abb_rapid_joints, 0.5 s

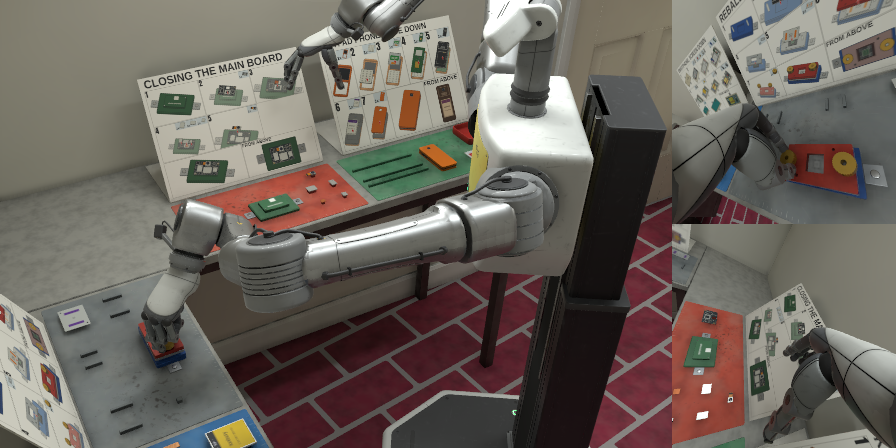R joints 10 135 -31 134 76 -19 56, 483 -475 241, 0 0 -100, 100 0 0, 104, tips 9 -10 133, 25 112 135, 7 113 135, -11 113 131. L joints 82 47 -96 101 64 -95 145, 680 233 48, 0 0 -100, -36 -93 0, 9, tips 16 -33 134, 16 -68 135, 7 -48 68, -11 -46 61. Torso joints 668. Base. Camera 278 1295 1096, 7 -81 -58, -100 -9 1
T_ROB_R: MoveAbsJ [9.5,135.2,-30.6,134.4,76.4,-18.8,56.2], vmax, fine, tool0;
T_ROB_R: g_MoveTo 103.7;
T_ROB_R: Set_thumb [8.8,-10.0,133.1];
T_ROB_R: Set_index [24.9,112.3,134.9];
T_ROB_R: Set_middle [6.5,112.7,135.3];
T_ROB_R: Set_ring [-11.4,113.1,131.3];
T_ROB_L: MoveAbsJ [81.9,46.6,-95.8,101.4,63.8,-95.4,144.5], vmax, fine, tool0;
T_ROB_L: g_MoveTo 8.6;
T_ROB_L: Set_thumb [15.7,-33.1,133.7];
T_ROB_L: Set_index [16.4,-67.9,135.3];
T_ROB_L: Set_middle [7.1,-48.0,68.2];
T_ROB_L: Set_ring [-10.6,-46.2,60.5];
Set_torso [667.8];
Set_base [0.0,0.0,0.0];

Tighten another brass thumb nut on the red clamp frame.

T_ROB_R: MoveAbsJ [9.6,134.7,-30.8,134.5,75.3,-19.0,56.8], vmax, fine, tool0;
T_ROB_R: Set_thumb [8.8,-9.9,133.1];
T_ROB_L: MoveAbsJ [81.6,53.1,-100.1,109.2,50.1,-81.8,127.3], vmax, fine, tool0;
T_ROB_L: g_MoveTo 0.0;
T_ROB_L: Set_thumb [18.5,-61.0,122.6];
T_ROB_L: Set_index [22.4,-37.6,122.2];
T_ROB_L: Set_ring [-10.6,-46.1,60.6];
Set_torso [670.0];
Set_base [0.0,0.1,0.0];
